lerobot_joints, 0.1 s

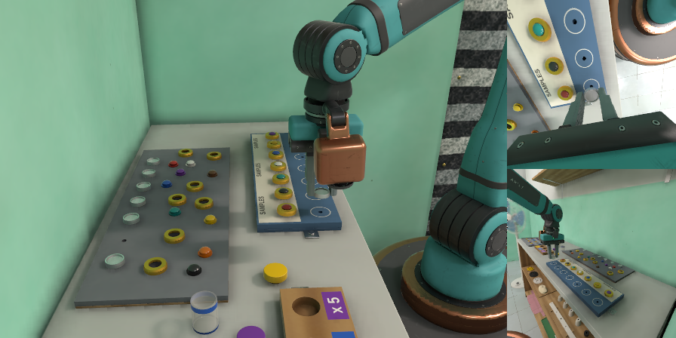R joints -37 -15 126 0 68 -63, 397 255 63, 0 0 -100, -98 -18 0, 26. Camera 401 948 414, 14 -90 -42, -99 -15 -2
{"j1.pos": -37.1, "j2.pos": -14.6, "j3.pos": 126.1, "j4.pos": 0.2, "j5.pos": 68.3, "j6.pos": -63.3, "grip.pos": 24}

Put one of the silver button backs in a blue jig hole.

{"j1.pos": -37.2, "j2.pos": -14.8, "j3.pos": 126.4, "j4.pos": 0.2, "j5.pos": 68.3, "j6.pos": -63.3, "grip.pos": 0}
